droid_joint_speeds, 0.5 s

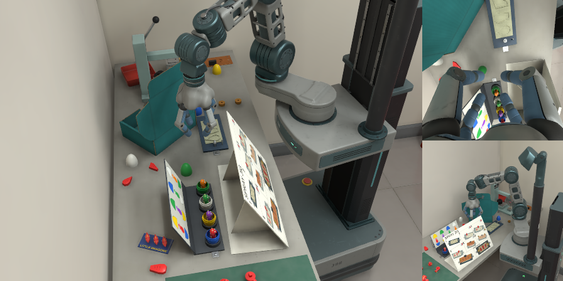R joints 56 -83 8 106 0 65 -87, 467 16 177, 1 1 -100, -40 92 0, 52, tips 0 -36 158, 36 0 158, 0 36 158, -36 0 158. Torso joints 484. Base. Camera 727 990 1026, -22 -71 -67, -94 33 -4

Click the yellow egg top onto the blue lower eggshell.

[0.48, -0.05, -0.58, 0.46, 0.04, 0.12, 0.08, 0.67, 0.000, 0.000, 0.000, 0.000, 0.000, 0.000, 0.000, 0.000, 0.000, 0.000, 0.000, 0.000, 0.000, 0.000, 0.000, 0.000]
